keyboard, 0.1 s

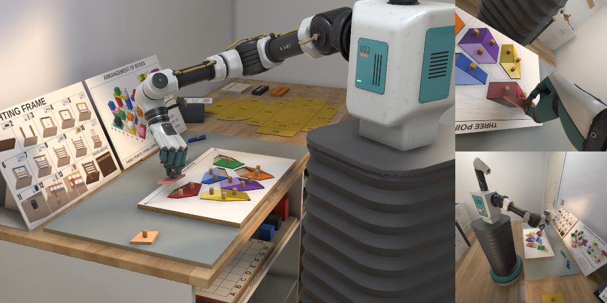R -148 619 1519, -10 99 -6, 68 2 -73, 2, tips 15 35 124, 16 57 125, 7 45 63, -10 42 56, -22 42 51. Base. Camera 1567, 0 34 94, 100 0 0

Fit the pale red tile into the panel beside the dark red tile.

> d3 f2 w1 q2 x1
